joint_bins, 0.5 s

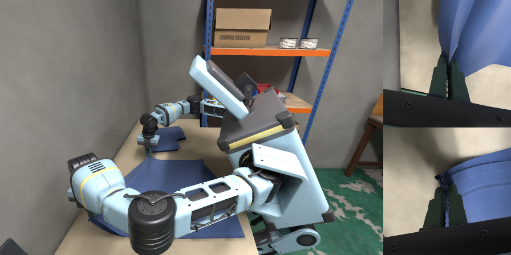R joints 124 20 -97 77 88 -81 -42, 613 -94 59, 10 1 -100, -98 -17 -10, 6. L joints 131 47 -101 78 -87 83 -49, 624 345 105, 10 1 -99, -98 -16 -10, 4. Torso joints 335. Base. Camera 192 712 676, 19 -87 -45, -98 -22 1

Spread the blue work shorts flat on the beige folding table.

140 143 126 161 123 132 155 9 152 146 129 170 126 137 143 0 129 128 128 128
